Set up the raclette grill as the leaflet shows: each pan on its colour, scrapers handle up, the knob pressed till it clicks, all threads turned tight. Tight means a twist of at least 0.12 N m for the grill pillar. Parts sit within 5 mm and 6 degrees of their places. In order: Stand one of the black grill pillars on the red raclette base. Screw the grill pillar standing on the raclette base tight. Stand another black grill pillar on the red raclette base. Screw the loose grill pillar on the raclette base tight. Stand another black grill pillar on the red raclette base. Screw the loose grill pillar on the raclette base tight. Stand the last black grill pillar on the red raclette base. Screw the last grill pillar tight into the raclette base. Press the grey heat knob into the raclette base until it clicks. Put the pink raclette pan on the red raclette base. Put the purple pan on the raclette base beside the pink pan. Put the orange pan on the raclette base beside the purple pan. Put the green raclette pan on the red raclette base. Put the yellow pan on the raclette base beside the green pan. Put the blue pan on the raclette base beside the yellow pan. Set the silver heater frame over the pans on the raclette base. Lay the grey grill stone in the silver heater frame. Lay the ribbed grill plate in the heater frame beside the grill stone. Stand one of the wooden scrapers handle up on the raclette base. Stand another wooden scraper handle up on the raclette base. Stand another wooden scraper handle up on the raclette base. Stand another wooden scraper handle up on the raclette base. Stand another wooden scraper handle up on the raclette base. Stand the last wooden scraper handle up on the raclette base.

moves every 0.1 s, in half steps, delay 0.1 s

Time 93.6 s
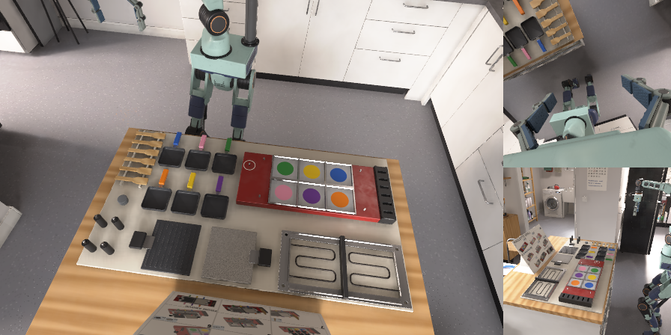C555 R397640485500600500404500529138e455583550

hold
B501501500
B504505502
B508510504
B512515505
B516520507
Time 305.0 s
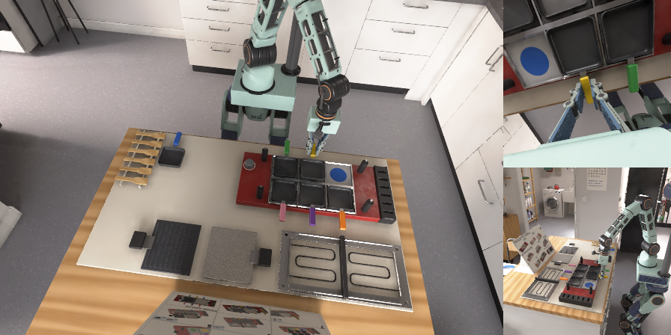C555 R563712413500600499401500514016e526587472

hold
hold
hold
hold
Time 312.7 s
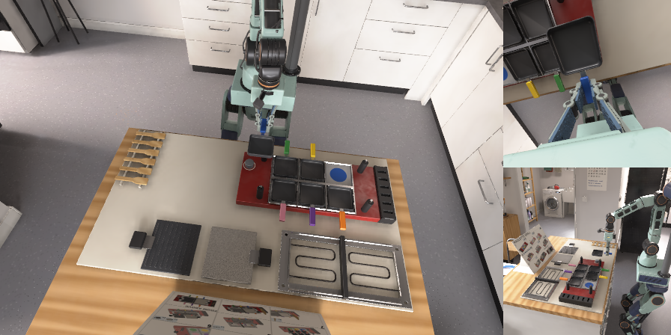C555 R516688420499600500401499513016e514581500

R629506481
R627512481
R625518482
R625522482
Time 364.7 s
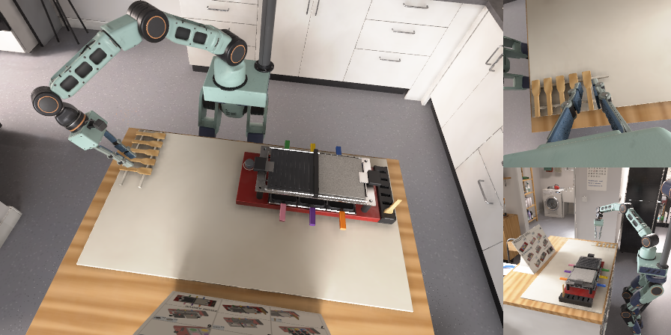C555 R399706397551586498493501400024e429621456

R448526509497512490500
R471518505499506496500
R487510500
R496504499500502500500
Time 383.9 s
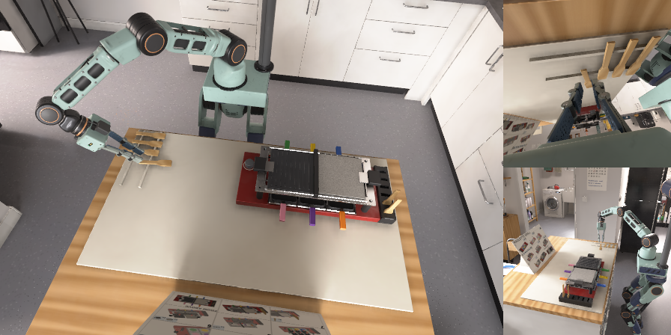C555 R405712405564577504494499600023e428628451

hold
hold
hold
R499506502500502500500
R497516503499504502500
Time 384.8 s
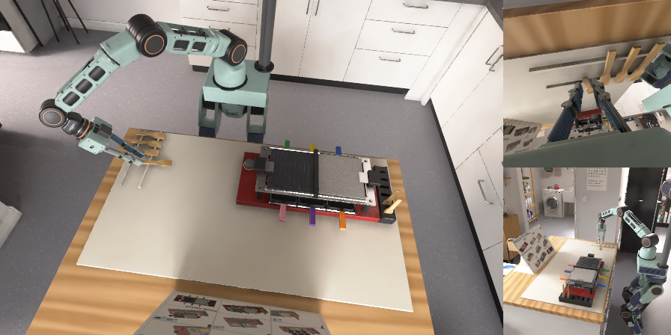C555 R404717406563578502497499600023e427629451

R500508500
hold
hold
R500500500500500500484
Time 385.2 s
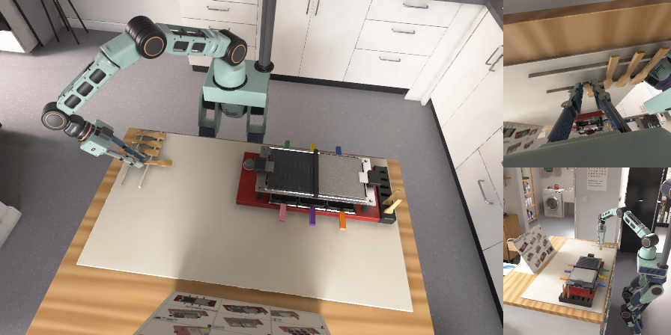C555 R404719406562578502498499600023e427630451

hold
hold
hold
hold
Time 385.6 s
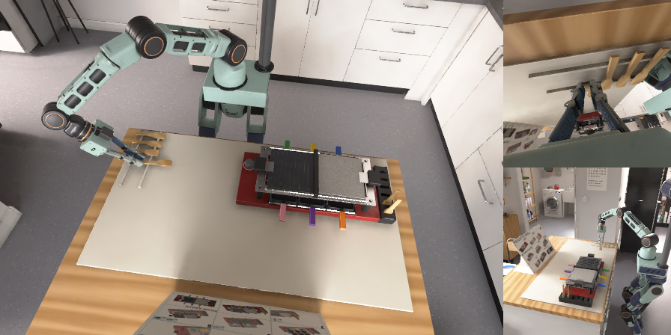C555 R404719406562578502498499600013e427630451

hold
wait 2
R502492501
R506484500
R520470496499496504500
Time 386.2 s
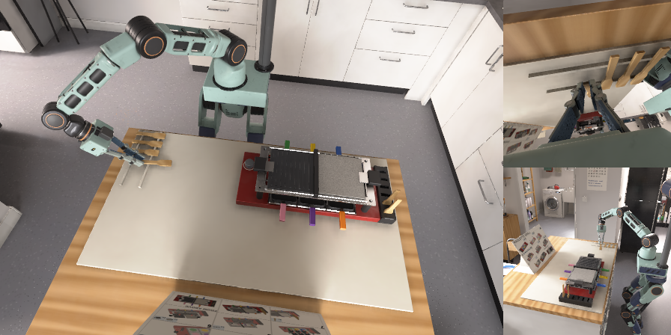C555 R404719406562578502498499600013e427629451

R538458494499492508500
R565446491500488513500
R585440487499484516500
R598438485500480519500
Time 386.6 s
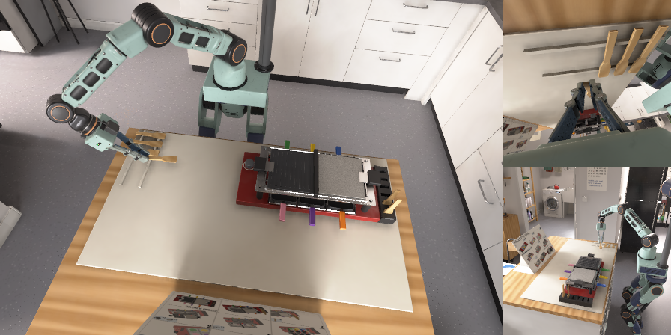C555 R413710405558581504493500600013e436618452

R605438485499480521500
R605440485497480520500
R606442486496480518500
R607444484496480518500
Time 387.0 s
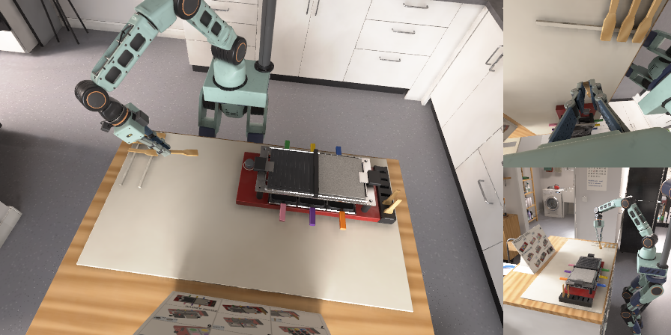C555 R432698402545589510480499598013e457601457

R608446482495478520500
R608450482493478519500
R609452485492480518500
R610452483492480518500
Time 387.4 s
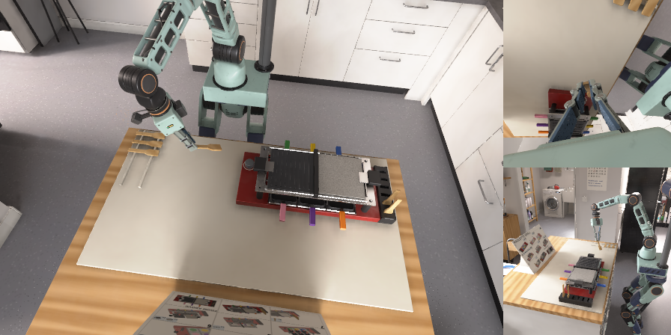C555 R459685398527596512463499593013e473591467

R613452484492478518500
R614454482490478518500
R612458482488480517500
R612462482486480516500
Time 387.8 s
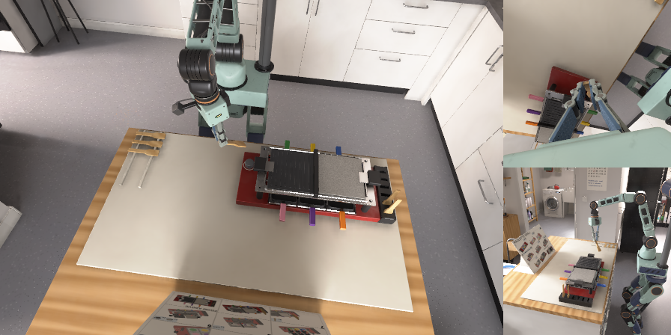C555 R484674394511599508448499586013e483587474

R617464481486478516500
R616466483486478516500
R618468482486478516500
R617470481484478516500
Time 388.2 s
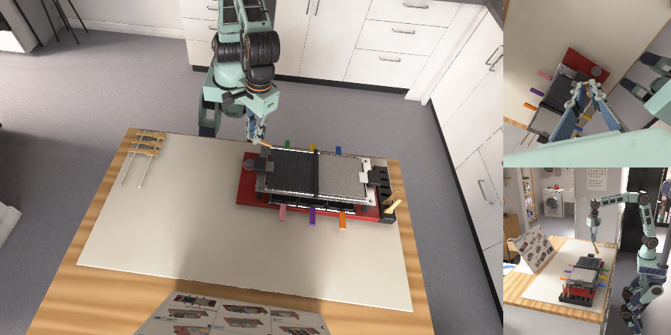C555 R509666390497600498435500576013e491587476

R617472481482478515500
R618476482482478515500
R620478482481476512500
R619482480481476512500
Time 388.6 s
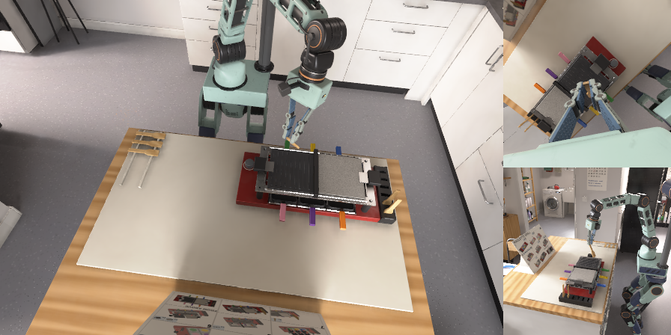C555 R535660386486598484423499564013e501590472

R619484480479478512500
R619486480479478512500
R621486481478476509500
R621490481478476509500
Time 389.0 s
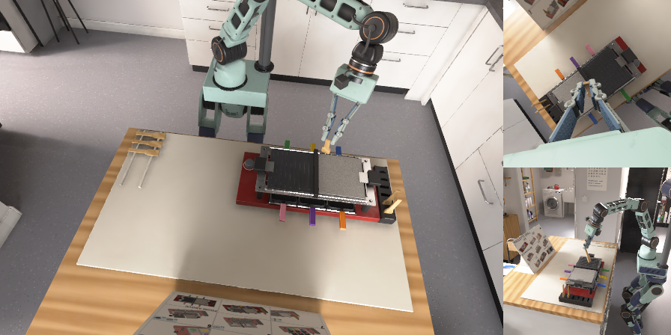C555 R562656381480592467413499550013e515596467

R620494478478476509500
R622500479477476507500
R622502479475476506500
R620502478475478506500
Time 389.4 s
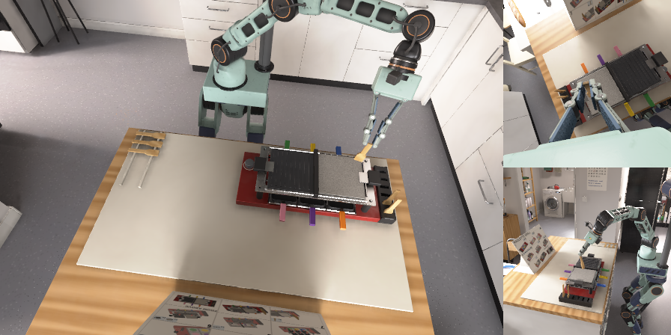C555 R589654377481584450406500534013e532607464

R613510478477478505500
R596526480480480504500
R573542485485484501500
R544564490489490501500
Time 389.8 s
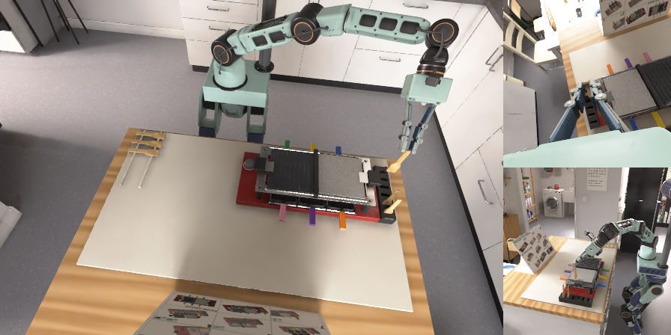C555 R613657373487574434402500519013e549625464

R522584493
R508586496
R501578498
R498558499
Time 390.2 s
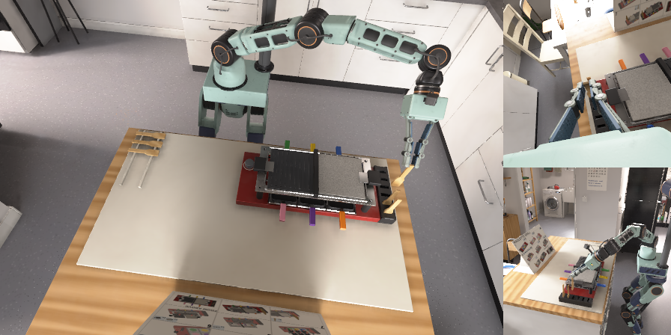C555 R620671372489570430401500515013e551627465

R497534501
R497514501
hold
hold
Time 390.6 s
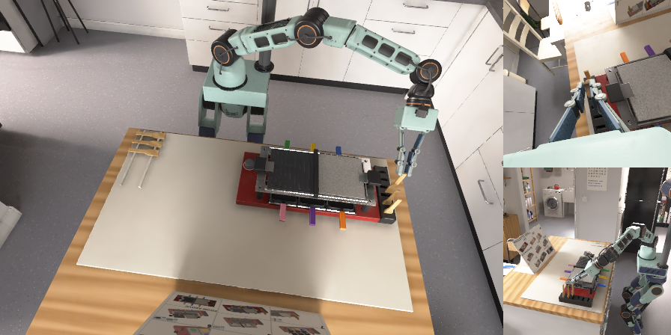C555 R620682372490571430401500515013e551626465

hold
hold
R500508500499500502500
R501516503
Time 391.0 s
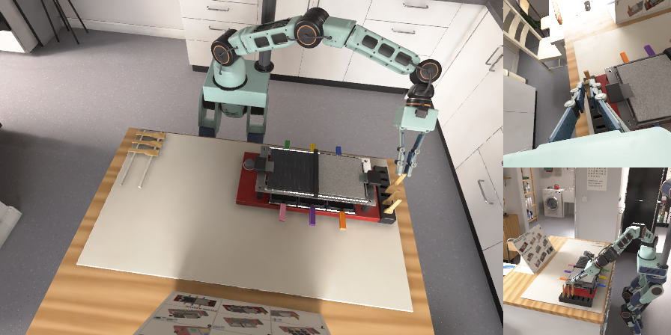C555 R620682372490571430401500515013e551626465

R501526503497500503500
R501532504
R501536503
R499534502
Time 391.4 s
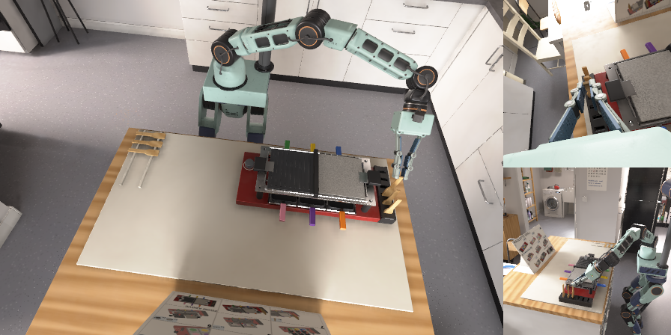C555 R620688372489570429401499515013e552628465

R500530500
R500524500e498506493
R500516500
R500510500
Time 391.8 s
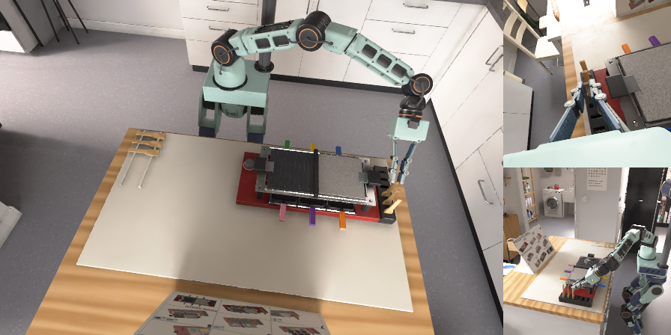C555 R620694372489569429401499515013e553629465

hold
hold
R501502498500500500500
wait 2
R500502500
R500500500
hold
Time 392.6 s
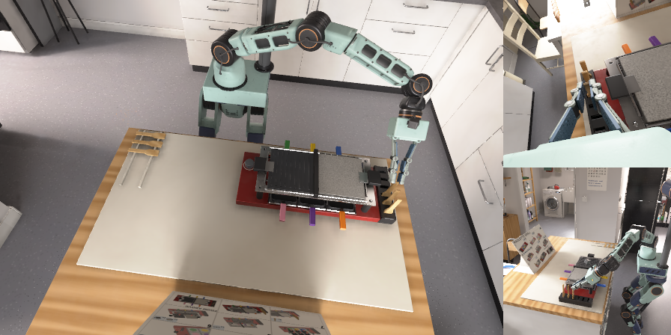C555 R620694372489569428401499515013e553629465

hold
hold
hold
R500500500500500500511
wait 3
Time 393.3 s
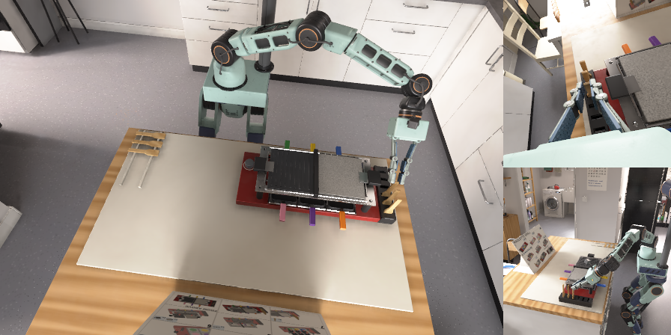C555 R620694372489569429401499515020e553629465

R500498500
R500494500502500501500
R497480501
R490462503502500501500
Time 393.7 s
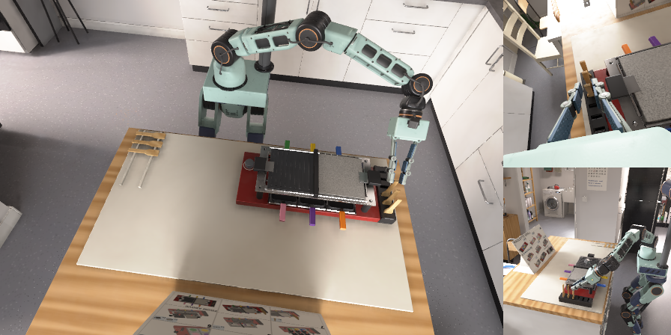C555 R620693372489569429401499515024e553629465

R475450506504504499500
R452450511509510499500
R425458516516516497500
R399468522520520496500
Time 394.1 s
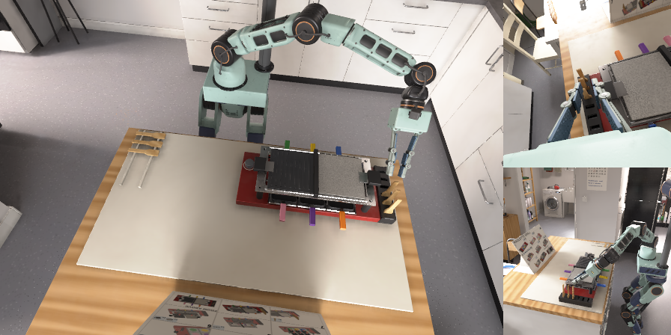C555 R616685373487571431401499517024e548622465

R384476523523522495500
R379482526523524493500
R374484526524526491500
R376486527524526491500
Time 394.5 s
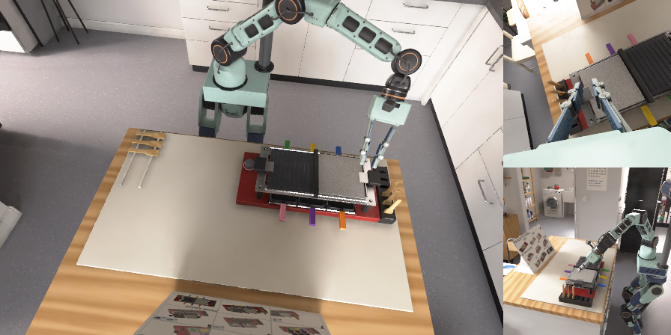C555 R590678379481582446406499533024e533606466

R374488526524526491500
R374492528525526490500
R374496528525526490500
R374498526523526489500
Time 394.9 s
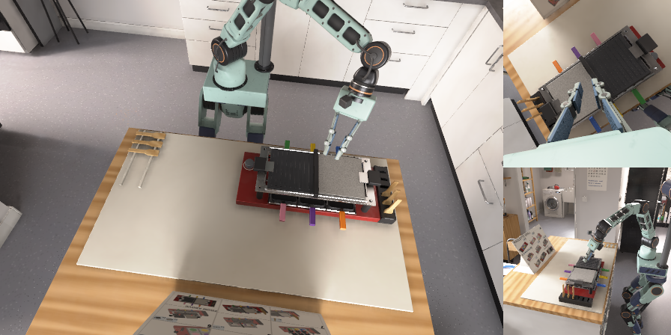C555 R563675385479591465413500550024e515595470

R375500524522526486500
R374500526520526484500
R374502526520526484500
R377506525520524486500
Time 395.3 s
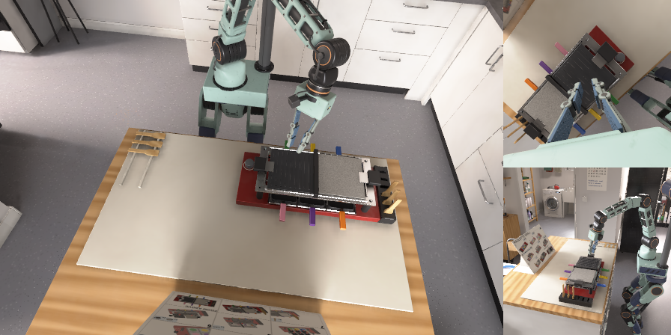C555 R535675391485597483424500565024e501588476

R375510524519524483500
R377512525517524482500
R380514524517524482500
R380516524515524482500
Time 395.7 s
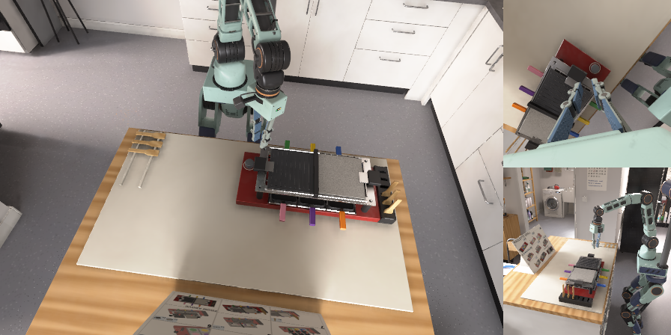C555 R508677397497600498437500578024e491585481

R377518525513524481500
R379520526513524481500
R380524524513524481500
R380526522511524481500
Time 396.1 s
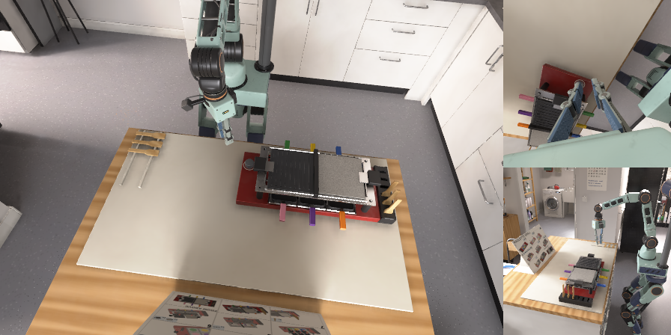C555 R481681402513599507453500588024e483585480

R382528523510524478500
R381532524508524477500
R380534524507524479500
R382532523505524479500
